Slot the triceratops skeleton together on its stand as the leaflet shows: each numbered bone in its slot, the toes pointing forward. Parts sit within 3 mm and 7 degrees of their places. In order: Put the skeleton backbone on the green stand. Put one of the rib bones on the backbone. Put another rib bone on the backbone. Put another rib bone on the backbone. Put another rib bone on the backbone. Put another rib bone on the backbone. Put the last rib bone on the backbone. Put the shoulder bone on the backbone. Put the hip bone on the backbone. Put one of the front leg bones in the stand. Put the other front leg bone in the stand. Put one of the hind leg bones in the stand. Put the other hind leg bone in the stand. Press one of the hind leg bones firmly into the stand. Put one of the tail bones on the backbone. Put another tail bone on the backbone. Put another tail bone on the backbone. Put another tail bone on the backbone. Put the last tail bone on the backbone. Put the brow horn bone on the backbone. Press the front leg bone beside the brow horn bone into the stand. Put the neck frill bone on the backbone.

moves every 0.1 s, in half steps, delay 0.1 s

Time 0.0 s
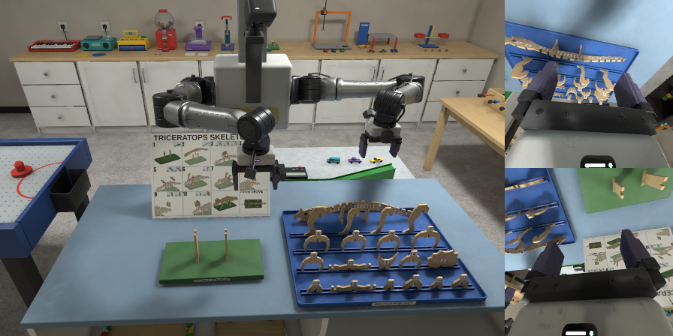C532 R505637442500600500400500494094e441602492 L607645501500600500600500505094e651612568

hold
R500496500 L500496500
R500486500e500486500 L500486500e500486500
R500472500e500472500 L500472500e500470500
R502458499e500460500 L500458500e500460500
R500450500e501452502 L500450500e500456500
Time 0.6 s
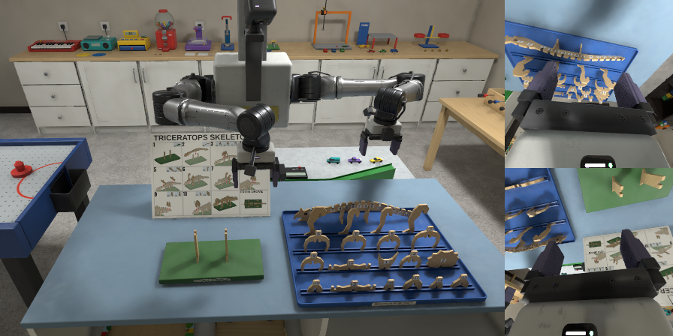C532 R505634442500600500400500494094e441599493 L607642501500600500600500505094e651609568

R500450500e501454502 L500452500e500458500
R500456500e500460500 L500456500e500460500
R500458500e500458500 L500456500e500458500
R500460500e500458500 L500460500e500458500
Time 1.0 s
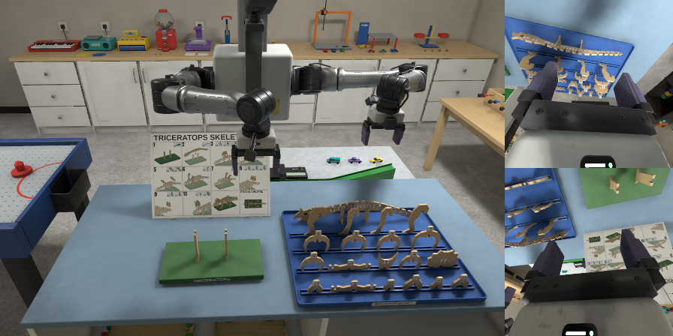C532 R505624442500600500400500494094e441590493 L607632501500600500600500505094e651600568

R500460500e500460500 L500460500e500460500
R500458500e500460500 L500460500e500460500
R500458500e500458500 L500458500e500458500
R500458500e500458500 L500458500e500458500
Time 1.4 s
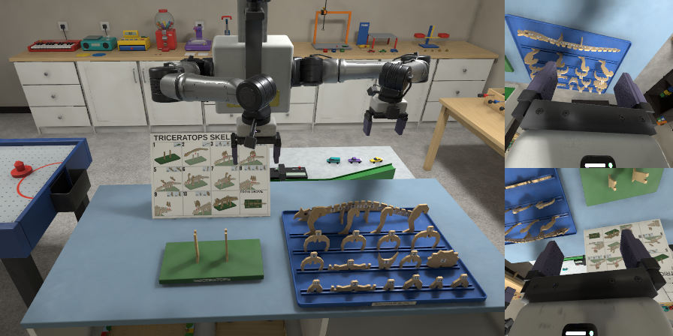C532 R505615442500600500400500494094e441582493 L607624501500600500600500505094e651592568

R500460500e500460500 L500460500e500458500
R500460500e500460500 L500462500e500460500
R500462500e500460500 L500462500e500460500
R500466500e499462498 L500466500e500462500
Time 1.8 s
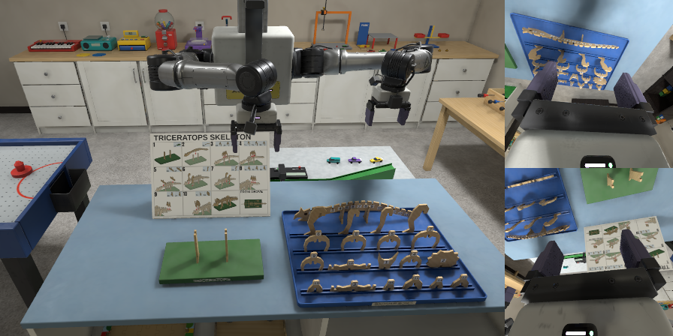C532 R505607442500600500400500494094e441573493 L607615501500600500600500505094e651583568

R500476500e499470498 L500476500e501466502
Re499484498 L500488500
R500498500
hold
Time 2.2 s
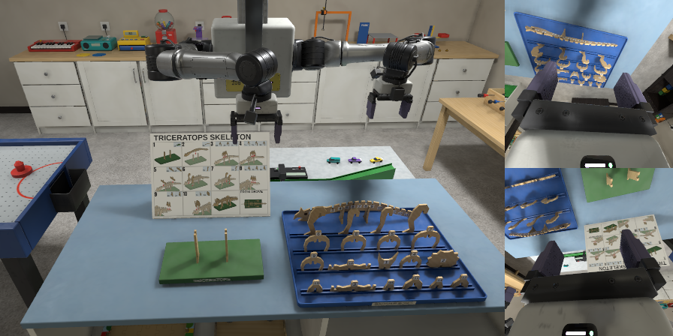C532 R505602442500600500400500494094e441567492 L607610501500600500600500505094e651576568

hold
hold
hold
B501500493
B501500482
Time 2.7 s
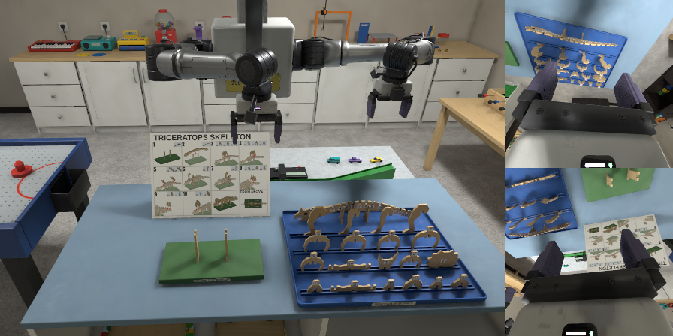C532 R505602442500600500400500494094e441567492 L607610501500600500600500505094e651576568

B502500468
B504500455
B505500443
B505501434
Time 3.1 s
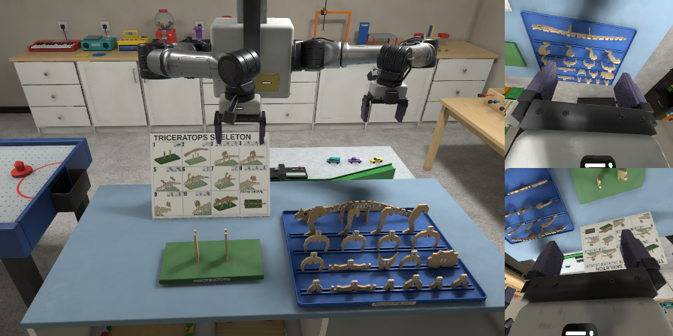C532 R492602442500600500400500503094e433567497 L599610492500600500600500497094e648576555

B506501428
B506501423
B506501420
B506502421
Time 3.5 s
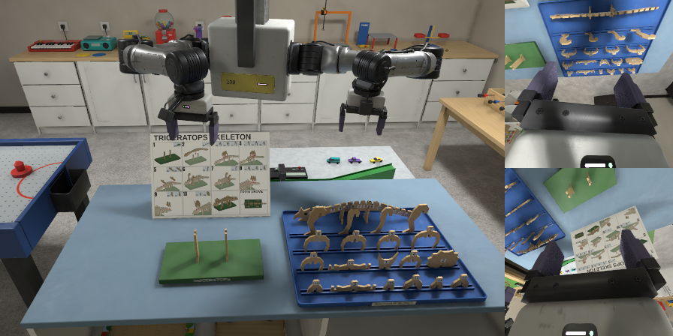C532 R461602444500600500403500523094e414567510 L576610471500600500597500477094e637576524

B506502424
B506502429
B505502435
B504502446
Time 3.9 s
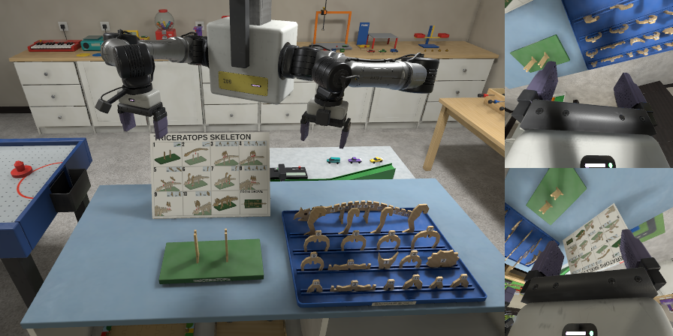C532 R429602454500600500410500544094e398567529 L547610455500600500590500456094e618576493

B503502457
B502501470
B501501483
hold
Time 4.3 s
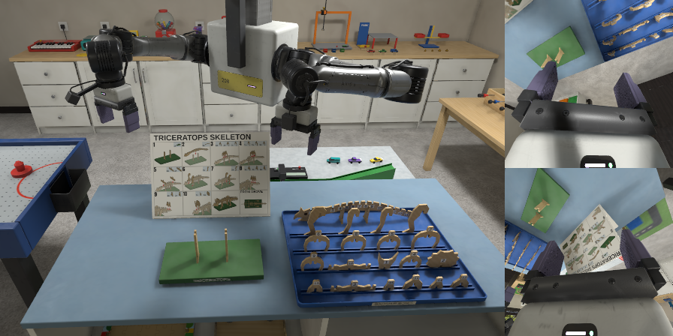C532 R412602463500600500417500555094e391567542 L528610449500600500583500445094e604576477

hold
hold
hold
hold
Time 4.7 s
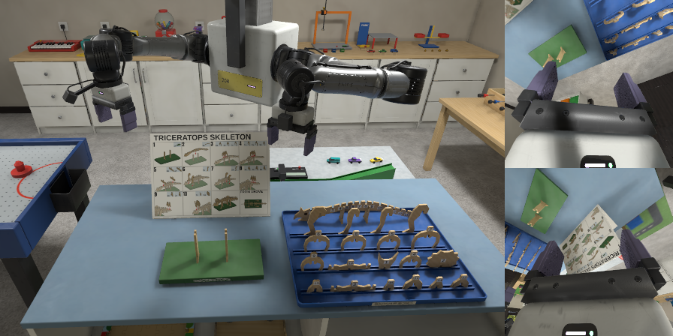C532 R411602464500600500417500556094e390567543 L527610449500600500583500444094e603576476

hold
R489500512500502500500 L511510507500504500460
R476500529500504500500 L525522513500510500460
R456500551500508500500 L540536522500516500460
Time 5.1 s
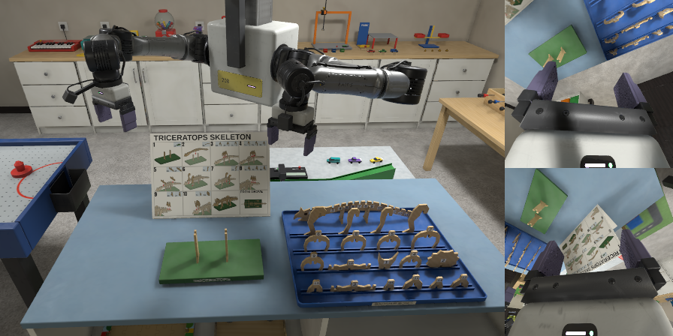C532 R410602465500600500417500556094e389567543 L528611449500600500582500443094e604577477

R445500567500512500500 L550546530500522500500
R435500578500514500500 L562556535500526500500
R434500583502514499500 L568562538502528499500
R434500586502514499500 L571564538502528499460
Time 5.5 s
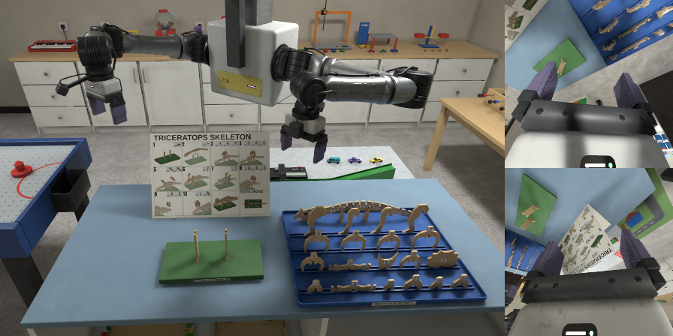C532 R399602478500600499422500562094e377567556 L538620455500600499573500432092e613583485

R435500588500512500500 L569564539500528500460
R436500590500512500500 L569562539500530500460
R438500590502514499500 L569562539500530500460e546528582
R438500590502514499500e462500594 L571564538500528500468e541530588
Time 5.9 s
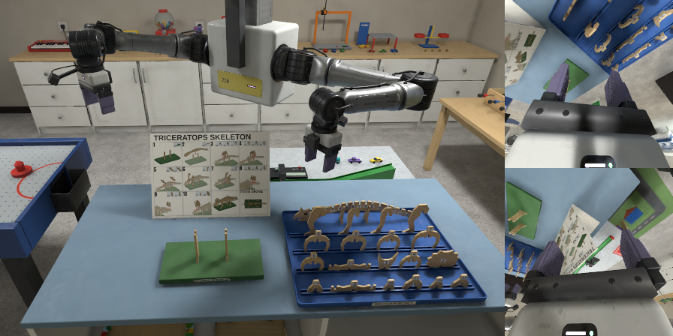C532 R386602496500600499428500569094e365569574 L552633463500600500557500418056e625589500

R441500591500514500500 L571564538500528500500
R443500594500512500500 L569562539500528500500
R445500593502512499500 L571562538500530500500
R446500595502512499500 L571562538500530500500e522506585
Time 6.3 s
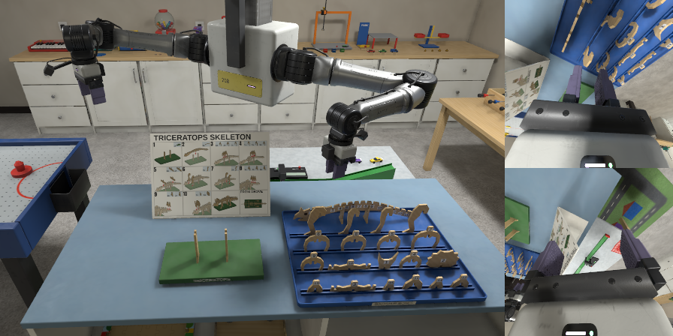C532 R374602515500600499435501576094e357570594 L567646471500600500539500408024e633594518

R449500593503512501500 L570562537500528500500e519506583
R451500592501512502500 L568564538500528500500e513506577
R457500586500512500500 L568562538500528500500e508500570
R464500574500510500500 L558560532500524500500e505494549
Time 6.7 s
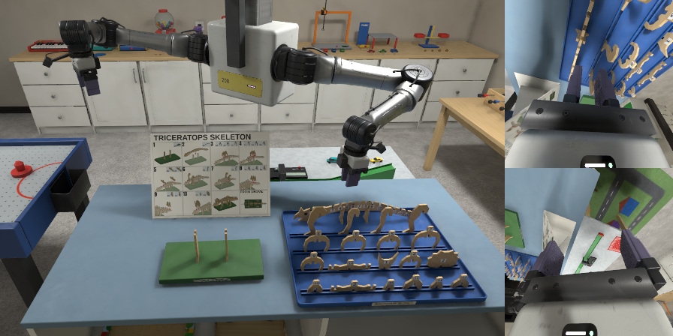C532 R363602534500600500442500581094e355572614 L582659478499600500519500402024e637595536

R472500557502508499500 L545560524499518498500e503496531
R481500538 L526556512499510498500e502502511
R487498525500502500500 L510548505500504500500e499506494
L503536501e499504487
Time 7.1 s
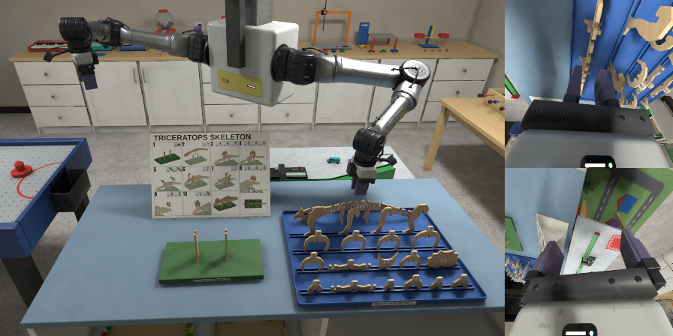C532 R357602547500600500447500584094e355575626 L591672484500600500506500400024e638595543

L500524500e498506489
hold
R500500500 L500502500
hold
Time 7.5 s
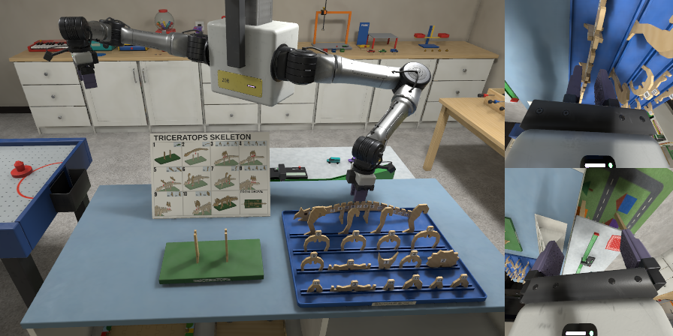C532 R357602548500600500447500585094e355575628 L592678484500600500505500400024e638596541

hold
L502516499
L502532499500502500500
L502542499
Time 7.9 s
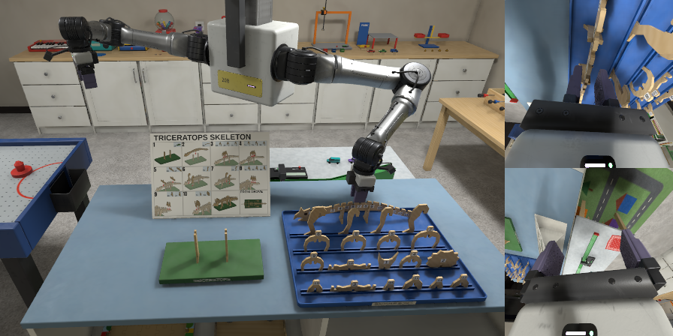C532 R357602548500600500447500585094e355575628 L592680484500600500505500400024e638596541

L500542500e496510479
L500534500e496506479
L498522501e497498480
L500510500
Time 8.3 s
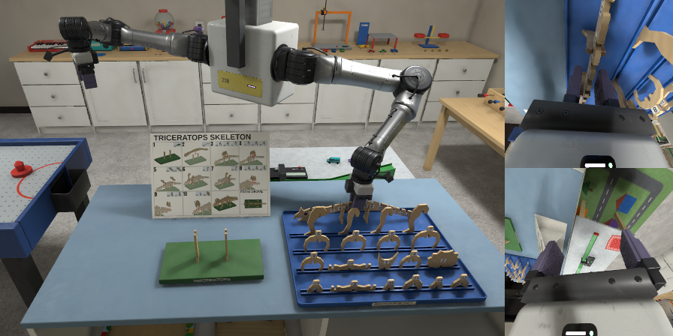C532 R357602548500600500447500585094e355575628 L592687484500600500504500400024e637597536

L500504500
hold
L500500500500500500476
hold
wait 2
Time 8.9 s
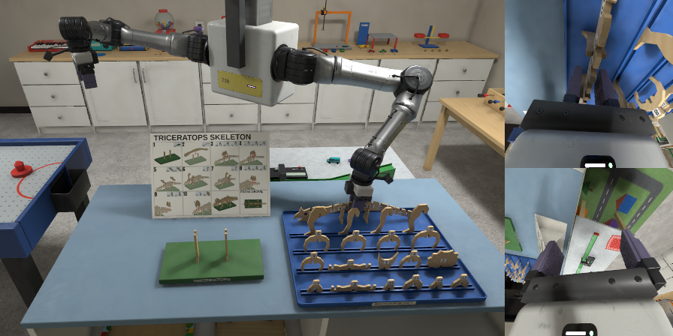C532 R357602548500600500447500585094e355575628 L592688484500600500504500400024e637597534

hold
hold
hold
hold
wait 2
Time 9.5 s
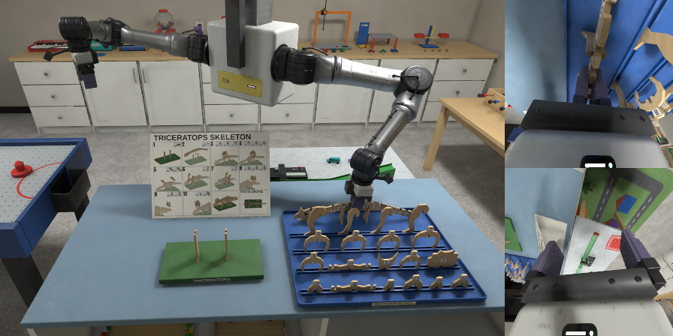C532 R357602548500600500447500585094e355575628 L592688484500600500504500400006e637597535

hold
hold
L500482500
L500462500
L497440499e505484527
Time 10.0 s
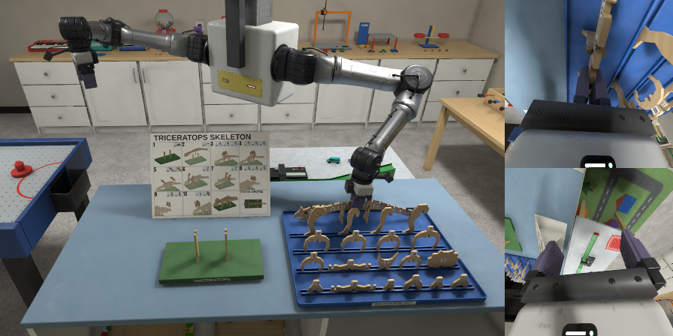C532 R357602548500600500447500585094e355575628 L592686484500600500504500400006e637596535

L493424497e504486528
L478412490e501492516
L461412482e497496492
L435428472e495496454
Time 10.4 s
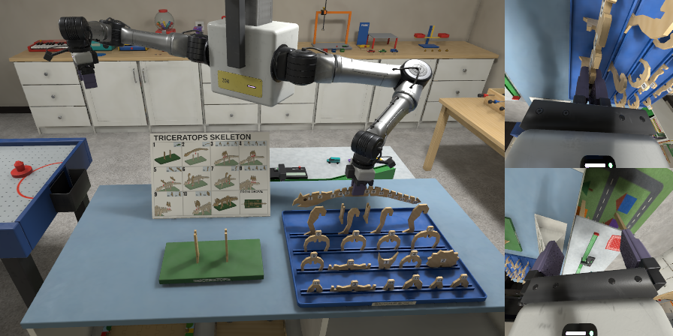C532 R357602548500600500447500585094e355575628 L589670482500600500504500400006e638593540

L419448465e486504421
L409468460e479504398
L404482459500498500500e471498386
L402490460e459492377
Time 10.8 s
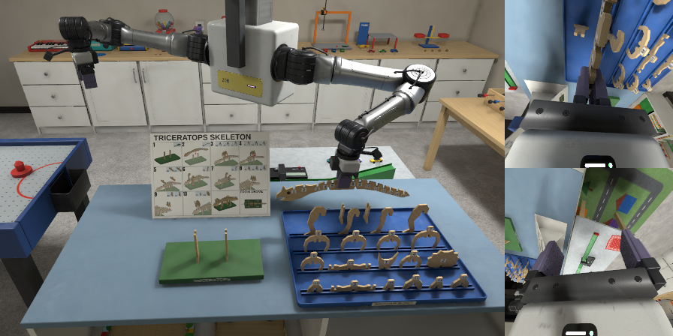C532 R357602548500600500447500585094e355575628 L572660475500600500504500400006e636593527

L401490458e451490380
L403492457
L404492459
L404490459
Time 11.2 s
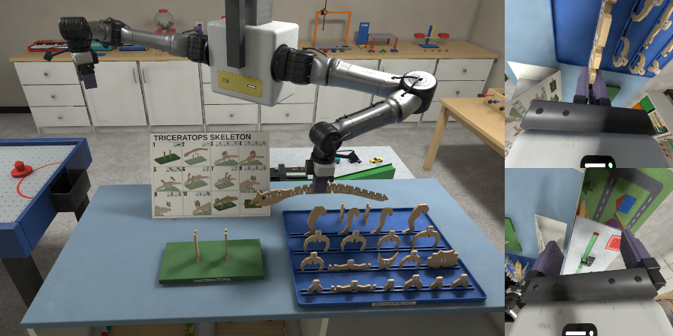C532 R357602548500600500447500585094e355575628 L552658467500600500505500400006e626591501

L402490460
L402492460
L404492459
L404490459500498500500
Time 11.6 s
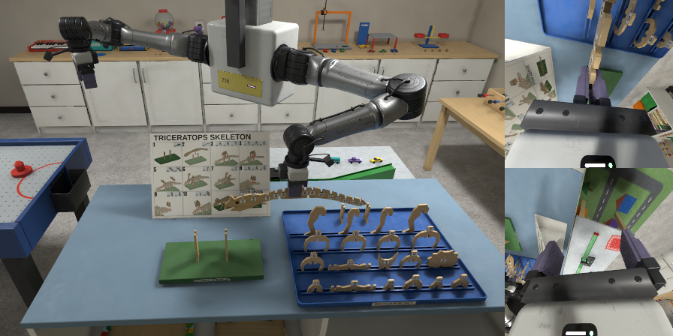C532 R357602548500600500447500585094e355575628 L532657459500600500505500400006e609587481

L404490459e404480433
L402492460e407480442
L404492459e404484449
L404490459498500501500e405492458
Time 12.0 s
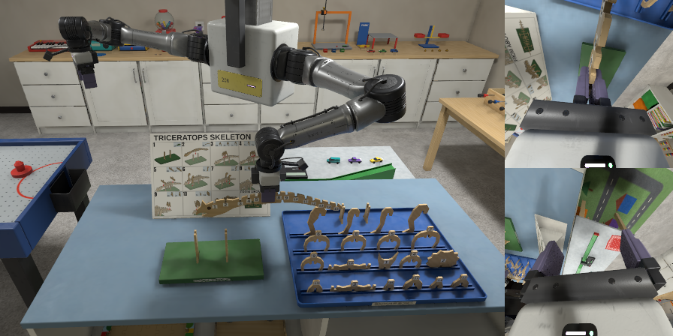C532 R357602548500600500447500585094e355575628 L511655450500600500506500400006e590583467

Re500496500 L401488458e404490463
L404494459e405496469
L405490460
L408500463
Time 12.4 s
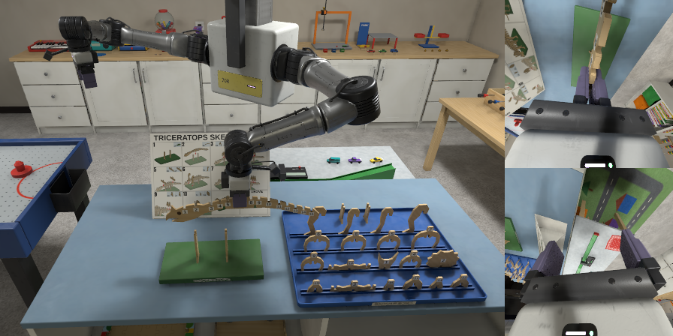C532 R357602548500600500447500585094e355575628 L491653442500600500506500400006e569581459

L417506465
L435528472498498501500
L454548479
L475556490
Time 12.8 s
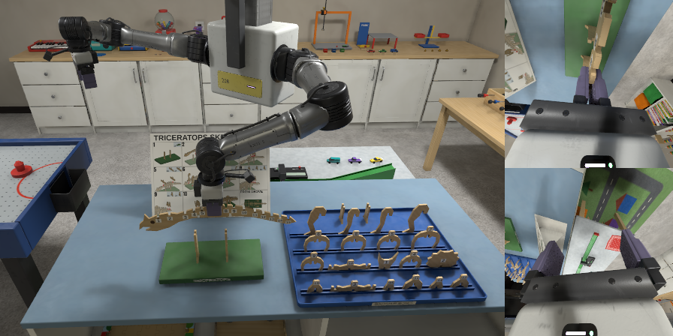C532 R357602548500600500447500585094e355575628 L475657435500600500507500400006e551584455

L490554495e478526499
L499540498e488514500
L502526499
L500512500
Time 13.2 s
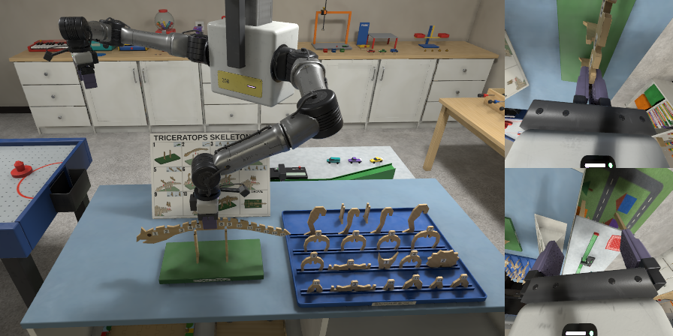C532 R357602548500600500447500585094e355575628 L473666434500600500507500400006e546589455

hold
hold
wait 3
L500504500
L500508500501500502500
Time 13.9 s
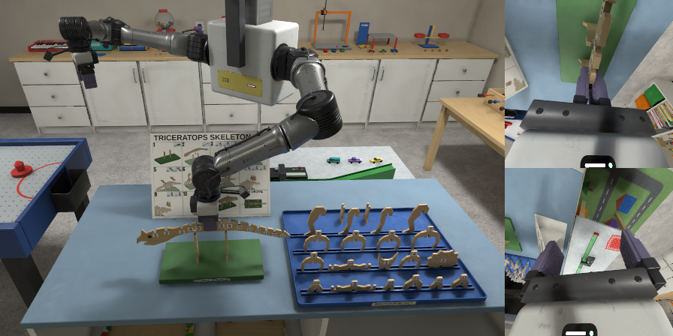C532 R357602548500600500447500585094e355574628 L473668434500600499507500400006e545590455

L500512500
L500510500
L500510500
L500510500
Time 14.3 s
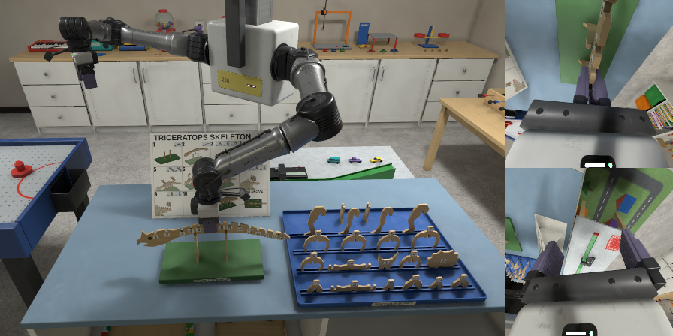C532 R357602548500600500447500585094e355574628 L473670434499600500507500400006e545591455

L500510500
L500510500
L500510500
L500510500
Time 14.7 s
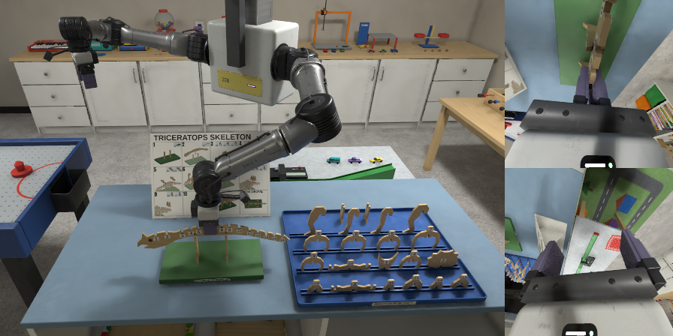C532 R357602548500600500447500585094e355574628 L473672434499600500507500400006e545592455

L502512499
L500510500
L500508500
hold
